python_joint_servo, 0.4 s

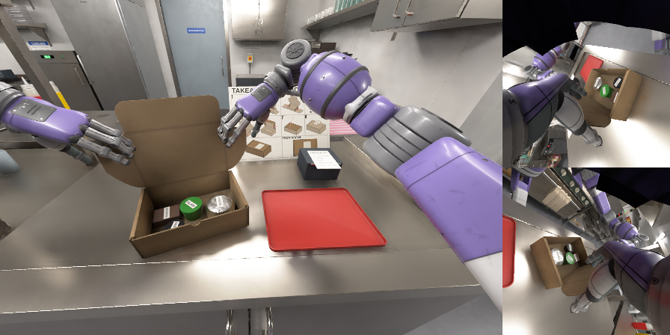R joints 121 30 -64 55 123 -94 -99, 604 -102 1085, 29 34 -90, -59 80 11, 90, tips 15 -6 125, 21 100 126, 4 99 126, -13 100 122. L joints 111 48 -49 74 117 -94 -87, 569 211 1084, 36 -25 -90, 38 92 -11, 91, tips 15 6 124, 22 -100 126, 4 -100 126, -12 -100 122. Torso joints 377. Base. Head -14 34. Camera 189 -22 1274, 80 -20 -56, -25 -97 0
right.servo_j([2.111, 0.515, -1.115, 0.965, 2.139, -1.646, -1.729])
right.gripper.move(0.090)
right.move_thumb(0.015, -0.006, 0.125)
right.move_index(0.021, 0.100, 0.126)
right.move_middle(0.004, 0.099, 0.126)
right.move_ring(-0.013, 0.100, 0.122)
left.servo_j([1.934, 0.831, -0.861, 1.285, 2.036, -1.637, -1.522])
left.gripper.move(0.091)
left.move_thumb(0.015, 0.006, 0.124)
left.move_index(0.022, -0.100, 0.126)
left.move_middle(0.004, -0.100, 0.126)
left.move_ring(-0.012, -0.100, 0.122)
torso.move(0.377)
base.move(0.000, 0.000, 0.000)
head.move(-0.249, 0.599)

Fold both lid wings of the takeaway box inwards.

right.servo_j([2.140, 0.385, -1.118, 0.801, 2.101, -1.697, -1.828])
right.move_thumb(0.015, -0.005, 0.124)
left.servo_j([1.966, 0.723, -0.876, 1.175, 1.996, -1.672, -1.598])
